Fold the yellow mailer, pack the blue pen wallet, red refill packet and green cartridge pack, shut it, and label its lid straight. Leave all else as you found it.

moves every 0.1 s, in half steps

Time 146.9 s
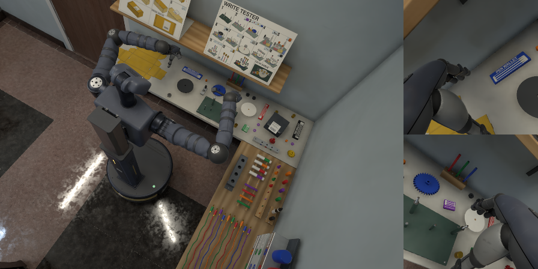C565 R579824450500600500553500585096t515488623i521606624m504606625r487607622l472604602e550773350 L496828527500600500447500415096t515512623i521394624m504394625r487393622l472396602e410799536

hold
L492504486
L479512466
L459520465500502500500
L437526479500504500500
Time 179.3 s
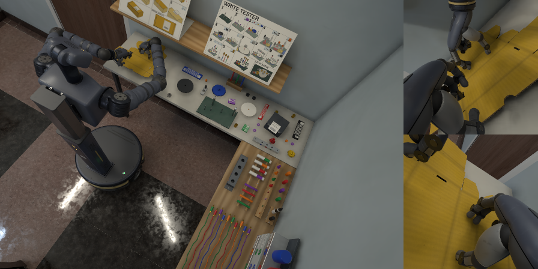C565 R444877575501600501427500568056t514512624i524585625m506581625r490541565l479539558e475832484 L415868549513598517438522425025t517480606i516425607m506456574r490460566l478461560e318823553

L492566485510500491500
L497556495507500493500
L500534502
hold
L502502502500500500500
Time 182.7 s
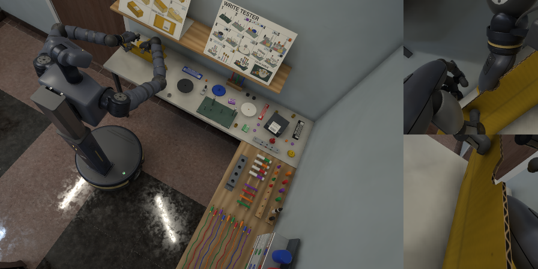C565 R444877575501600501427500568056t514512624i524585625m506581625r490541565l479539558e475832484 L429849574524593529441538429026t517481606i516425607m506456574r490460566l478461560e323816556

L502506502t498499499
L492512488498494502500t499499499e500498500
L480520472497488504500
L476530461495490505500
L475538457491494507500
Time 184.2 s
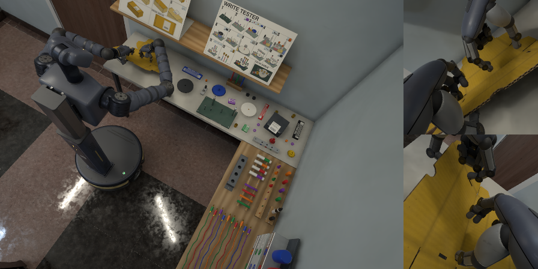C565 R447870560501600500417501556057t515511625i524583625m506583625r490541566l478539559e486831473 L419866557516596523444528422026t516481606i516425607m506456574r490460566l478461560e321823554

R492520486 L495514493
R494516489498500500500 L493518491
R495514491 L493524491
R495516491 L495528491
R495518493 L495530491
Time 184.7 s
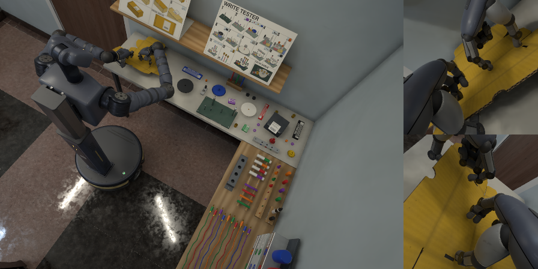C565 R446873558501600500417501556057t515511625i523583625m506583625r490541566l478539559e486834471 L418870555516596523444528422026t516482607i516425607m506456574r490460566l478461560e320826553

R497520493i501499501 L497530493
R497524493 L499528496
R499528494 L498524498e500506498
R499534494 L500516500
R501540494 L502506502
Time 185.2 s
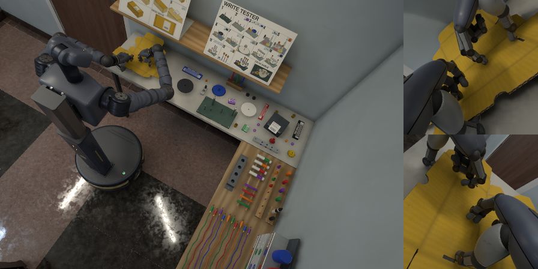C565 R445876557500600501417499556057t515511625i523582626m506583625r490541566l478539559e486836470 L417878553516596523444528422027t517483608i516425607m506456574r490460566l478461560e319830551

R501538496i502501500 Lt499498498
L504498503
Ri502502500
R503532494 Lt500497497
Rt500501500i502503500 L501496504498502502500
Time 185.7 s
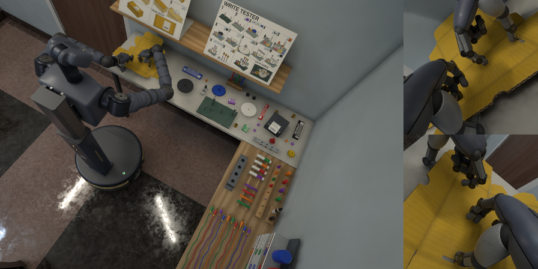C565 R445877557500600501417500556057t515510624i523581625m507583625r490541566l478539559e486836470 L417879553517596523444528422027t516482607i516425607m506456574r490460566l478461560e319830551

L507488507495512503500
L512478512493522507500t500498498
L518474527486516512500
Ri501503501m500500501 L524474541481506515500
L530484548476502520500
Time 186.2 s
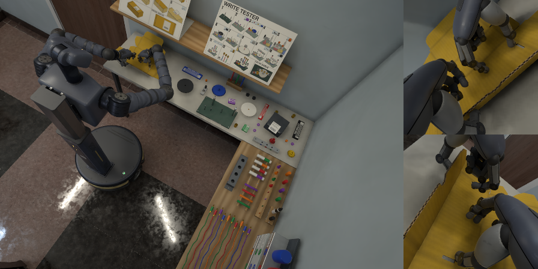C565 R445877557501600501417500556058t515510624i524583625m506583625r490541566l478539559e486836470 L420874557511599513434517427026t517481606i516425607m506456574r490460566l478461560e320823554

Rt501501500 L532498550474500524500e550460515
L528510547474500522500e553470509
Rt501501500 L522518538479500519500t498501499i500497500e546484504
L504504511495500505500t497502499e510494502
L489488484512500490500t497504501i499496502e474502500
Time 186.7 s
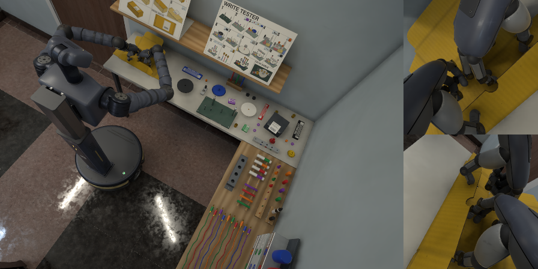C565 R445877557500600501417499556058t515511624i524583626m506584625r490541566l478539559e486836470 L425875565496600496432495426028t517482606i516423607m506456574r490460566l478461560e329817556

L477484468522498479500t496507506i499495507e456510497
L474488461524500476500t497506505i499497504
Rm501499501 L475490465524502480500t497510512i500492513
Ri500502500 L472490473518508487500t498511513i500494512
Rt500501501 L460482485514522498500t501507510
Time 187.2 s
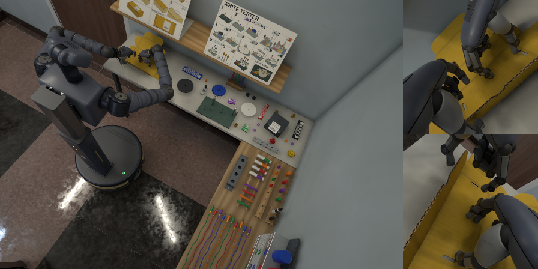C565 R445877557500600501417499556058t515511624i524583626m506583625r490541566l478539559e486836470 L420870557514598516433521429043t512493617i515413620m506456574r490460566l478461560e317820554

L445474499513536508500t503502504i500498503
L438470506512544512500t503498501
L436474505512548514500t503502501i500495501e414436483
L440484506514548515500t502512500i500488500
L444496509514548515500t500515499i501486498
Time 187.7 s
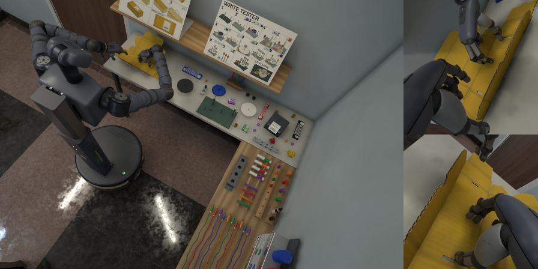C565 R445877557501600501417500556057t515510625i524583625m506583625r490541566l478539559e486836470 L402863556513596525408521466056t516501625i515404626m506456574r490460566l478461560e295807551

L446510509514548515500t499511498
L448516509514548513500i500496499
L450516510514548513500
L454518510514548513500
L463528512514544511500
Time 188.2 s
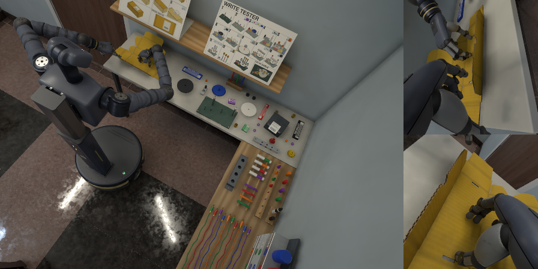C565 R445877557501600501417500556057t515510625i524583625m506583625r490541566l478539559e486836470 L387866558515594532401511513072t515512623i515394624m506456574r490460566l478461560e282798543

Ri500503500 L477538516513538508500
Rt501502500 L496546522509528506500
L514546527506518503500e527514519
Re496508497 L519526534497512504500e527512519
L517500541489510502500e526510515
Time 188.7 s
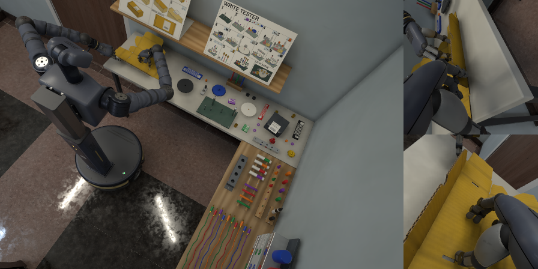C565 R445877557501600501417500556057t515511625i524583625m506583625r490541566l478539559e486836470 L386875563519592535407506535072t515512623i515394624m506456574r490460566l478461560e286798546

L523486544485512504500
L534486540481516503500
L546490530477518502500
Rt501502500 L554496517475520504500i498498499
L554504505475520506500
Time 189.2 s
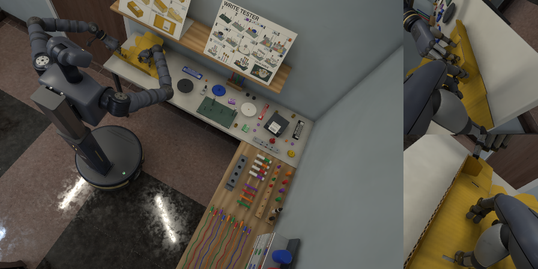C565 R445877557501600501417500556057t515511625i524583625m506583625r490541566l478539559e486836470 L396872572519597513413510549070t515512623i516397625m506456574r490460566l478461560e298803552

L548510494472520507500i498496498
Rm502500501 L536514482474516508500i499495498e562514517
L524516476483510507500i500495498
Rt500502500i499503500 L505508495491506505500i500494498
L490496525i501495498
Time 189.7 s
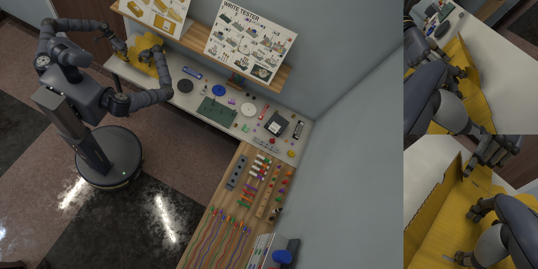C565 R445877557500600501417500556057t515511624i524583625m507583625r490541566l478539559e486836470 L404874567514599493419516557072t515512623i514395624m506456574r490460566l478461560e312807556

R500514490501500494500i499502500 L481482541495492507500
R499492484510500490500 L477472543491482519500
R495482479520498487500t501500500m500499500 L480464537487474526500i501499500
R493480479529494487500t500499500i501499500 L481462527483468530500t500496501i500502501
R490488478531490485500i501498500m499500499 L486468522479464529500t500490502i500505502e517468505
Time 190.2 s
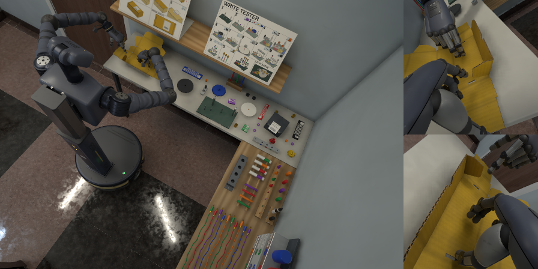C565 R444874554509598516416499554057t515512624i523585625m507582626r490541566l478539559e491837463 L397867577499599484409506540071t515511623i515395624m506456574r490460566l478461560e313801557

R489498480533488485500 L492480521474462524500e522478504
R489502484533488487500t500499500 L501490520470458519500i500505501e520490503
R491504484533488487500 L505494519471456517500t500498500i500503500e513504504
R492510486526490488500 L503496517469456515500i500501499e510516500
R494522489515494492500e501508484 L504498515469456513500i500498499e504520501
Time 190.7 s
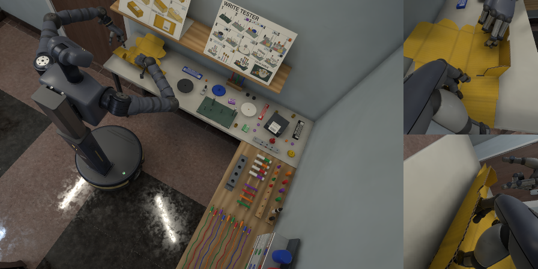C565 R442874550518588545410496544057t515511624i524583625m507583625r490541566l478539559e494840451 L397863581493589455400493501056t515502625i515407627m506456574r490460566l478461560e318800557

R497528495509496497500 L503498517469456513500i500496498e502524500
R500534498 L503498517469456515500i500496498
R502530498 L503498517469456515500i500494498
R504528501 L505500517469456515500t500490501i500502500m500500499r500500499l501500499e500512500
R506528503 L508504522467456515500t500501500i500496498m500500499r499500500l501500500e500516498
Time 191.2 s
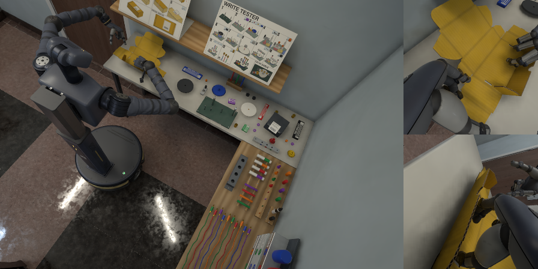C565 R441877549518585550410494542057t513511624i522582625m507583625r490541566l478539559e494842449 L398861584507571430410474465053t515500625i515408627m506456574r490460566l479461559e318804557

L510506522465456512500t500501499i500497498m501500500e500522498
Rt503500500i503502501 L517506521466456510500t500501500i500498499m500500501e502524498
Rt504500500 L521510522464456510500t500488500i500503500m500500499r500499498l500500499e508528499
Rt504500501i504502501 L526512525464458508500t500497500i500493498m499500500r501500500l500500501e513528496
R506528503494502497500t504501501 L528516525464458506500t500502500i500496498l500500501e513530496
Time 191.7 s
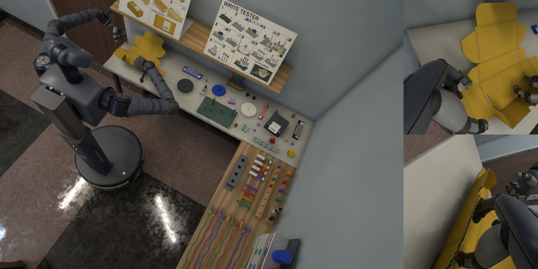C565 R441877549517585550409493542057t513510624i522582625m507583625r490541566l478539559e494842449 L404861589533547418433451444043t515493625i516413628m506456574r490460565l479461559e320811557

Rt505501501i504502501 L532516524463458506500t500490500i500503500m500500499r500500499l500500499e517530497
Ri504503501 L536518524461458505500t500501499i500492497m501500500r500500501l501500500e521528495
L539518523463458504500t500503499i499495497m500500501r500500501e515530494
Rt505501500 L537518522463458504500t500492500i499500500m500500499r500500499l500500499
R504530501 L531516519467462505500t501474497i501521500m500500497r500500497l500500497
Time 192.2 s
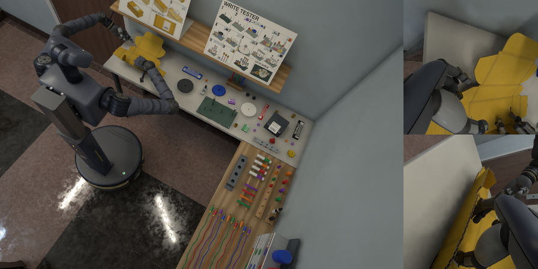C565 R441877549518585550410493542057t514511625i523582626m507583625r490541566l478539559e494842449 L413864594560523424456430444047t515495624i515410627m506457574r490460566l479461560e325819555

Ri504503500 L526514517473470504500t500504500i500495498m500500501r500500501l500500501e507516497
Ri504504500 L516510511484482501500i500488497m500500502r500500502l500500501e503516496
L507506507i499486497e500508498
Lt500502500i500498500e500502500
Rt505500500 Lt501485500i501515501m500500498r500499498l500500498
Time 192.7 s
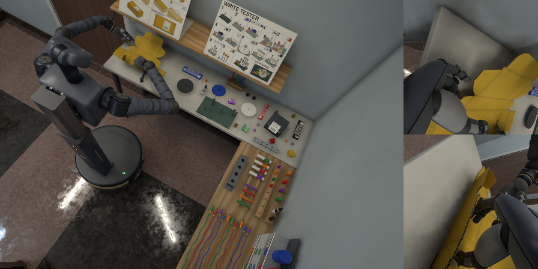C565 R441877549518584550410494543057t514511624i524582625m507583625r490541566l478539559e494842449 L418865597574513434468420449049t515495625i515407626m506456574r490460566l479461559e326821555

Lt500499500i500501500m500500501r499500500l501500500
R502530500494500499500 L510506490t500495500i500506500m500500499r500500499l500500499
Ri504504501 L521510473500498502500t499510500i499494499m500500501r500500501l500500501
L522510465t500508499i500496499
Rt506500501 L520506467t500509499i500494499
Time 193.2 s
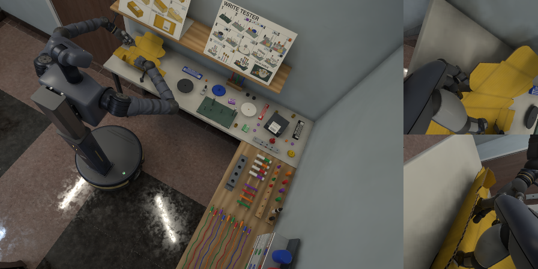C565 R441877550517585551410493542057t515511624i524582625m507583625r490541566l478539559e494842449 L421866592574513434469420448046t515494625i515411626m506456574r490460566l478461559e323822555

R504530501 L510498475494502501500i500496500
L501488482488504500500i500499500
L494486487490506496500t500504500i500497500
Ri503505500 L491492490495508493500t500502500i500499500
L493496491497510491500t500505500i500495500
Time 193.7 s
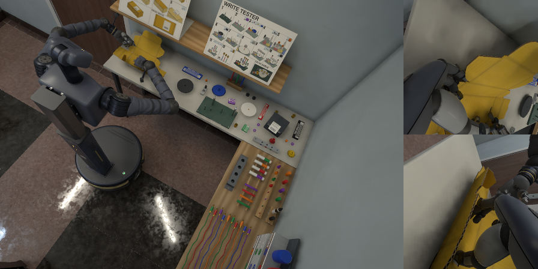C565 R441877550517585550410493542056t515511625i524582626m507583625r490541566l478539559e494842449 L421863586572508431465418454056t515501624i515403625m506456574r490460566l478461559e320822554

L493498491500510490500t500501500i500499500
L493500491504510490500t500506500i500496500
L493500491508512491500t500502500i500500501
Rt506499500 L495500491510514491500t500506499i500497499
L495500491510514491500t500502500i499501500
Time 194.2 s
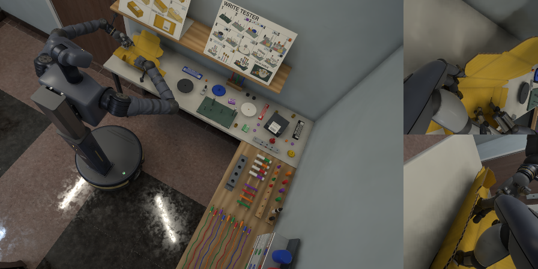C565 R441877550518585550410494542057t515511625i524583625m507583625r490541566l478539559e494842449 L419862582564506424453424455066t515506624i516395624m506456574r490460566l478461559e319824553

L496500489510516491500t500506499i499498499
Rt506499500 L493498491512516492500
L494498489515518494500
Ri503506500 L492498485518524499500i500504501
L493500483522528500500i500507502
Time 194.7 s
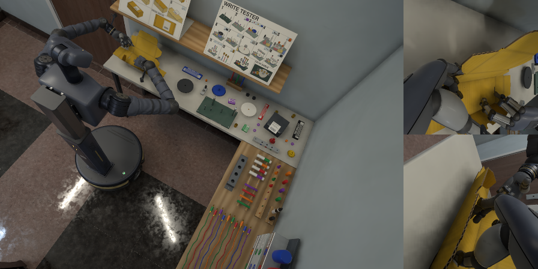C565 R441877550517585550410493542057t515511624i524582625m507583625r490541566l478539559e494842449 L416861578551514415441434454075t515512623i515389621m506456574r490460566l478461559e320824554

L493502483525530496500i499509503e509484506
Ri502506501 L491504484525530494500i499511504
L490506486523528496500i499513504
L491508484523528496500i500515504
L491510484525528494500i500514504
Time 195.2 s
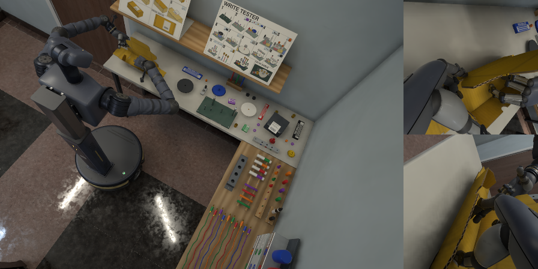C565 R441877549517585551409493542057t515511624i524582626m507583625r490541566l478539559e494842449 L412862574530533411427448456071t515512623i515396624m506456574r490460566l478461559e321821555

Rt506498501 L488514486526526490500i501513503
L486516485526526488500
L486518485524522488500
L488520486522518488500i501508502
L496518499516516487500
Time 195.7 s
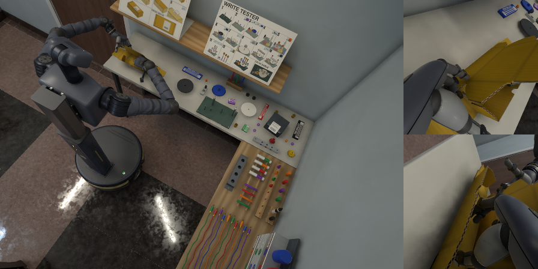C565 R441877549517585551409493542058t514511625i524586626m507583625r490541566l479539559e494842449 L408866571517553417413468461069t515512623i515401625m506456574r490460566l478461559e317822554

Rt507498500 L505512519508516487500
Ri502502500l500499501 L513508529500502488500
L517508529493484491500
Rt508497500i502500499 L511514528489474492500i499502500e491512494
L505522529489472492500i499501500
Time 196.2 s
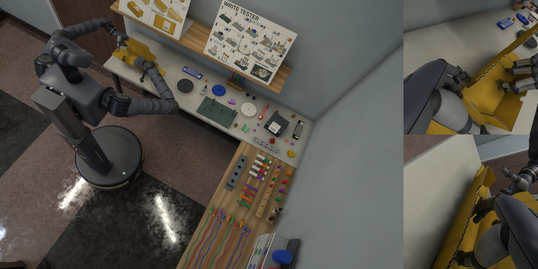C565 R441877549517585550409493542058t514511624i524586625m507583625r490541566l479539560e494842449 L411867577527551419412478457066t515512623i516406627m506456574r490460566l478461559e320826553

Ri502499500l500500499 L497526528493476495500i499500500
L489524527499482496500i499500500
Ri502498501 L482522523504488499500i500499500
Rt509498501i502497501 L476524522510494502500i500495499
L481518517508498501500i500491498
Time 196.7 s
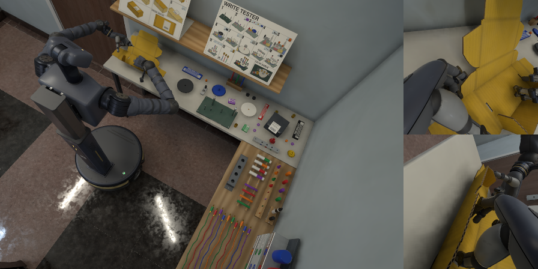C565 R441877550517585550409494542059t514510624i524585625m507583625r490541566l478539559e494842449 L408873583540551424419482445067t515512623i515404626m506456574r490460566l478461559e315829551

Ri502497501 L492510509i500491498
Li500494498
Ri502497500
Ri501496500
hold
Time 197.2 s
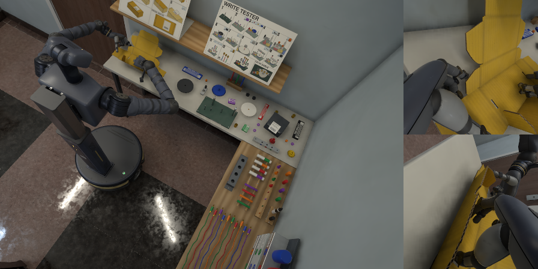C565 R441877550517585550409494542059t514510625i524585625m507583625r490541566l478539559e494842449 L406874584541552425419483444071t515512623i515397625m506456574r490460566l478461559e315829551

hold
Ri501495500
Rt509499499
hold
R508530499t510500500
Ri501495501
Rt510501500i501494501
Rt510501500 L501502504
hold
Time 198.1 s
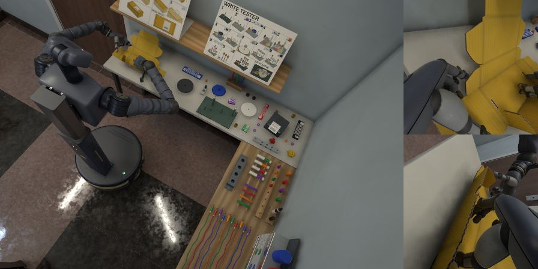C565 R441877550517585551409493541059t515509624i524584626m507583625r490541566l478539559e494842449 L406874584540552425419482444071t515512623i515397625m506456574r490460566l478461559e315829551

Ri501493500
Rt510502501
hold
hold
hold
Rt510503500i501492500
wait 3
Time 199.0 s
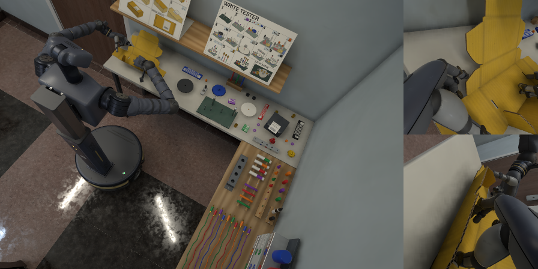C565 R440877550517585551409494542059t515510624i524584626m507583625r490541566l478539559e494842449 L406874584541552425419482444071t515512623i515397625m506456574r490460566l478461559e315829551

Rt510504500 L492502499506508501500
Ri501491499 L482498497511514504500
L478492496513520504500
L481488495515526505500
Rt510504500i500491500 L489488496517528505500i500497499
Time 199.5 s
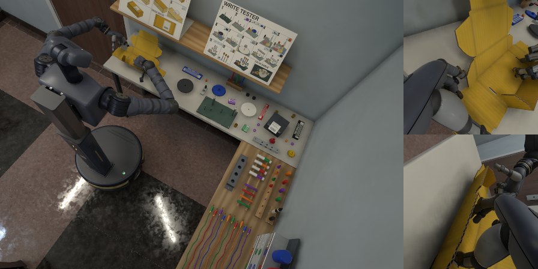C565 R441877550518585550409494542059t515510624i524584625m507583625r490541566l478539559e494842449 L401872582526562426411486457071t515512623i515396624m506456574r490460566l478461559e314827552

Rt510505500 L497490495520528503500i500497499
L501492496520528503500i501497499e518478511
L503492494520528503500
L507494495518522501500
Ri501491500 L509496493518518499500i502499500
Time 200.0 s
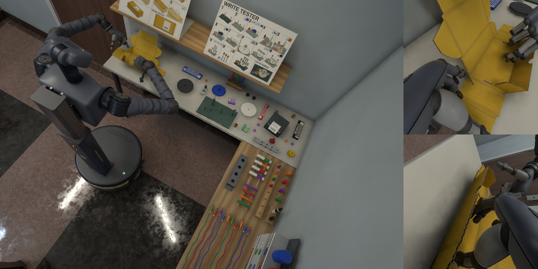C565 R441877550517585550409494542059t515510624i524584625m507583625r490541566l478539559e494842449 L400870581508576435403490477072t515512623i514395624m506456574r490460566l478461559e317822554

Rt510506500i501490500 L510498488523518498500
L513500484527518496500
L516502487527518496500i502499500
L518504489527516496500
L520508491529516497500i502499500
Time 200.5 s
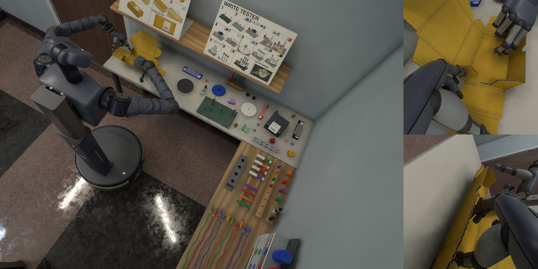C565 R441877550517585551409494542058t515510624i524583625m507583625r490541566l478539559e494842449 L403870577502590456400497491072t515512623i516394624m506456574r490460566l478461559e315820554

Rt509507500 L521510493531514497500
L525510496531514495500e496490501
L526510500529514495500
Ri500489499 L530512505523510498500i500499500
L525514506514506498500
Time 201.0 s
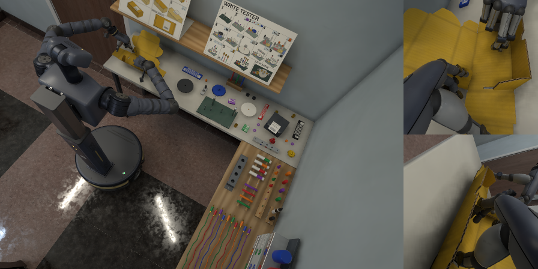C565 R441877550517585550409494542057t515510624i523582625m507583625r490541566l478539559e494842449 L410873577501598481400502503072t515512623i517395624m506456574r490460566l478461559e315818554

Rt509508500 L499504506
L467490505502502500500t500496501i499504501
Ri501492500 L446476505507508497500i498509502
L444472505512514492500t500487503i499518503m500500497r500500498l501500498
Ri501493500 L455482504512518492500t500476504i500528502r500500497
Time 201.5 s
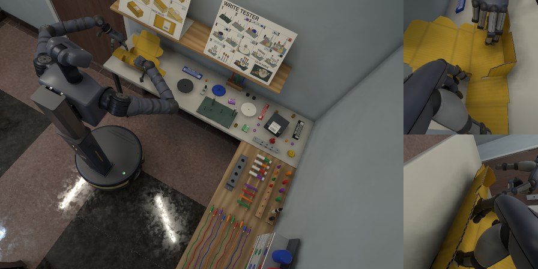C565 R441877550518584550409494542056t515511624i523581625m507583625r490541566l478539559e494842449 L399868578504599489401505511056t515503625i515409627m506456573r490460565l479461558e306817553

R506526499 L469492505510518491500t500497500i500500499m500500501r500500501l500500501
R504508501494498499500t508507500i502494500 L481500505505516495500t500498498i500498495r500500502
R503488505492498501500 L487506504503514496500t500501495i500501484m500500502
R504482511485504506500i501496500 L492508501501512496500t500494492i501511482
R505484517476508508500t499499500i499504500 L490506498501510496500t500490486i501509487
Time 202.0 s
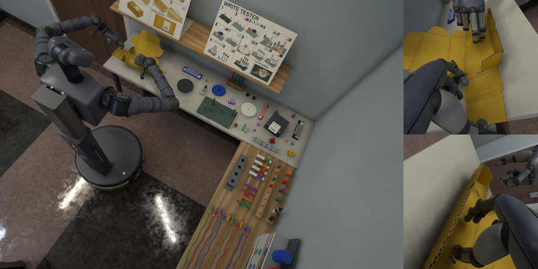C565 R442875551516589543410496543047t523517624i525575625m507583625r490541566l478539559e494840452 L395868579508599492404510525038t515492620i516422610m506457574r490460566l478461560e301818551

R507490517472510511500t494495500i499507500 L490508498503512496500t500490485i500503495
R507496517469512513500t493494500 L490510498501514496500t500490493i500502499
R509500518468512511500 L492512499501514496500t500489498i502511496m500500497r500500498l501500498
R509502518472512511500i500502500 L492512499501512496500t501498497i500501500m500499500r499500500l501500500
R506512513480508509500 L490510498501512496500t501497497i501505499m500500499r500500499l500500499
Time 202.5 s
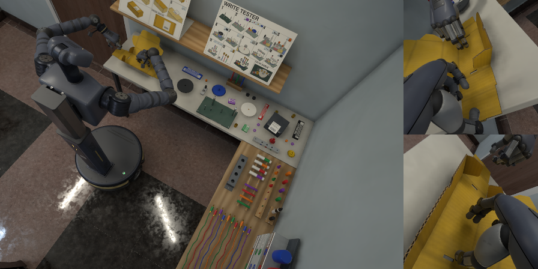C565 R444875555509598515415499553057t515511624i524583625m507583625r490541566l478539559e491836463 L392871579511599492408513537022t516479608i517428606m506456573r490460565l479461559e301820550

R503522507487504504500 L490510498503514496500t500505498i499495502m500500502r500500501l500500501e500500500
R502528502 L492510499503512496500t500502499
R500530500 L492510501500510498500m500500501
R503530496 L494514499500508498500
Ri500502501 L498518502500508498500
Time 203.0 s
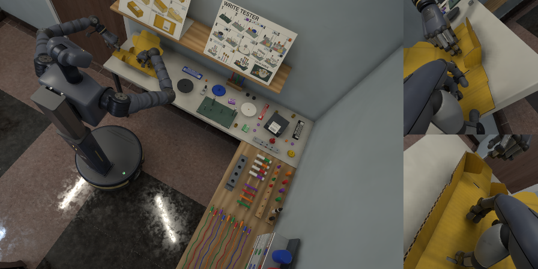C565 R443877555507599513416499554057t515511624i523581625m507583625r490541566l478539559e489837465 L390873578513599493412515546026t516481606i516425608m506456574r490460566l479461560e301821550

L499522504
L502522502500502500500
Ri501503501 L502520502
Ri501504501 L502520502
hold
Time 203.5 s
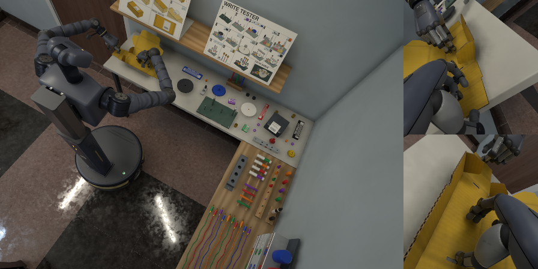C565 R443877555506599513416498554057t515510624i523581625m507583625r490541566l478539559e489837465 L390879578514599493413515548026t516481606i516425608m506456574r490460566l479461560e302824550

hold
Rt501501500i501505501
hold
R504530499 L501504504
Ri501505501 L504510503
Ri501506501 L504518501498502500500
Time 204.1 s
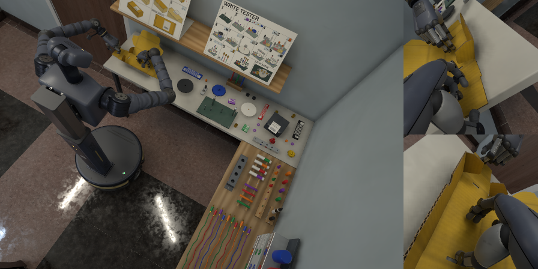C565 R443877555506599513416498554056t515511624i523581625m507583625r490541566l478539559e489837465 L390879578514599493413515548026t516481606i516425608m506456574r490460566l479461560e303824549

L502520502
L504514503
Rt501500501i501507500 L506508503
L508506501
L508504499
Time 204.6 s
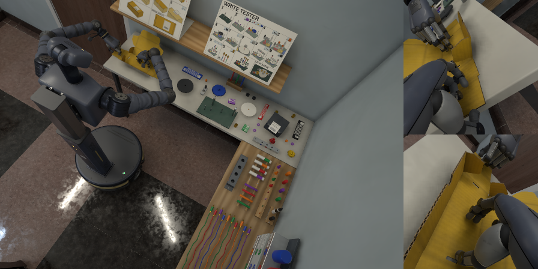C565 R443877555506599513416498554056t515511625i524582626m507583625r490541566l478539559e489837465 L391882577514599492414516548026t516481606i516425608m506456574r490460566l479461560e304826549

Ri501507500 L509502497
L509502497
Ri501508500 L511502498
Rt501499500 L510498500
L508492499
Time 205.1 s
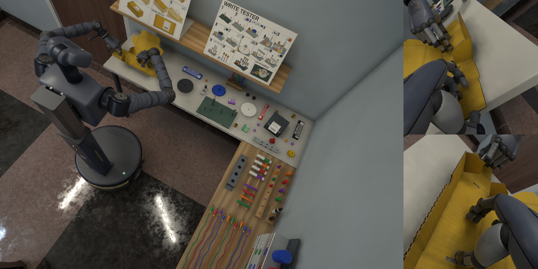C565 R443877555507599513416499554056t515511625i524581625m507583625r490541566l478539559e489837465 L392882576513599492414515548027t517483607i516425608m506456574r490460566l479461560e304826550

Ri501509500 L509486497
L513480496
Ri501510500 L517474495t500497499
Rt501499499 L522470492e503482507
L526472488t499496499
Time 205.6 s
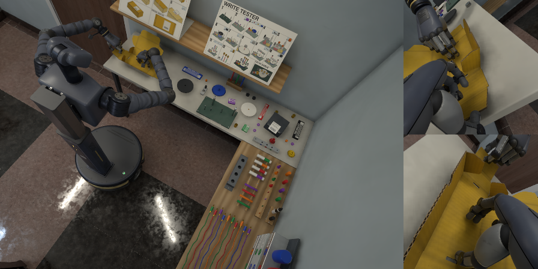C565 R443877555507599513416499554057t515511624i524582625m507583625r490541566l478539559e489837465 L394874575514599493414515548028t517483607i516425608m506456574r490460566l479461560e304823550

L526478488t499496499
Ri501511500 L506488499497502493500
L484498513492500486500t499496499
Rt502499501i502510501 L470518521490500486500t499497499
L472536520492500486500
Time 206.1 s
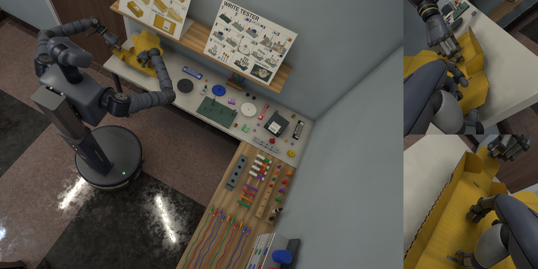C565 R444877555506599513416498554056t515512624i524583625m507583625r490541566l478539559e489837465 L393872576521597489415524548024t516480606i516425608m506456574r490460566l479461560e302824550

L479542515494500489500
Rt501498500 L486540512493500493500t501502501
Ri501510500 L495526507497500495500
Rt501497500
Rt501497501 Lt500501500
